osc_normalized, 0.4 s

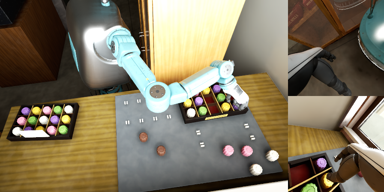R 468 -628 905, 15 6 -99, 29 -96 -1, 27, tips 15 18 125, 15 76 126, 6 43 74. L 40 350 362, -34 0 -94, -94 0 34, 96, tips 15 12 123, 21 -106 124, 4 -106 125. Base. Camera -64 -896 1642, 20 55 -81, 91 -42 -6

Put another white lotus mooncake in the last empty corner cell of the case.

[0.002, -0.493, -0.001, 0.044, -0.285, -0.352, 0.43, 0.000, 0.000, 0.000, 0.000, 0.000, 0.000, 0.000, 0.000, 0.000, 0.000, 0.000, 0.000, 0.000, 0.000, 0.000, -1.00, 0.000, 0.000, 0.000, 0.000, 0.000, 0.000, 0.000, 0.000, 0.000, 0.000, 0.000, 0.000]
